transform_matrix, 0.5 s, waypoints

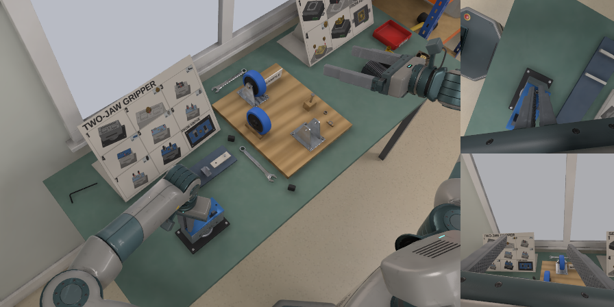R 500 -342 515, 94 17 -30, 10 -97 -24, 128. L 552 114 113, -1 0 -100, 83 56 -1, 7. Base. Camera 173 350 1212, 37 -38 -85, -66 -75 4
right matrix: 0.334 0.099 0.937 0.500 -0.197 -0.965 0.172 -0.342 0.922 -0.242 -0.303 0.515; gripper: 0.128
left matrix: -0.560 0.829 -0.007 0.552 0.829 0.560 -0.001 0.114 0.003 -0.006 -1.000 0.113; gripper: 0.007
base: 0.000 0.000 0.000

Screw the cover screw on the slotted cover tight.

right matrix: 0.333 0.099 0.938 0.500 -0.196 -0.965 0.172 -0.342 0.922 -0.241 -0.302 0.515
left matrix: -0.458 0.889 -0.003 0.553 0.889 0.458 0.000 0.114 0.002 -0.002 -1.000 0.114; gripper: 0.000
base: 0.000 0.000 -0.001
